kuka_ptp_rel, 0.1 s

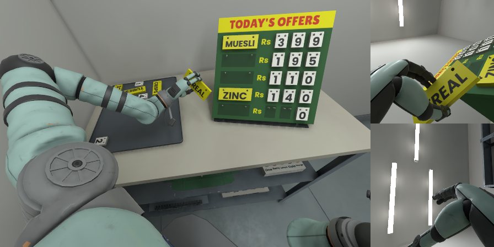R joints 10 11 -36 131 -134 -68 -128, 289 -112 315, 15 44 89, 5 -90 44, 81, tips 13 -10 103, 18 89 104, 3 90 105. L joints 68 102 -97 127 89 68 -64, 506 340 164, 93 -6 -37, -31 41 -86, 43, tips 13 -11 104, 18 -66 105, 4 -66 105. Torso joints 213. Base. Head 39 42. Camera 139 55 483, 46 47 -75, 62 -78 -10

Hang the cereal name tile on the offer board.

L: PTP_REL {A1 2.32, A2 -4.76, A3 2.56, A4 1.27, A5 8.85, A6 6.77, A7 -9.63}
L: GRIP(27.8)
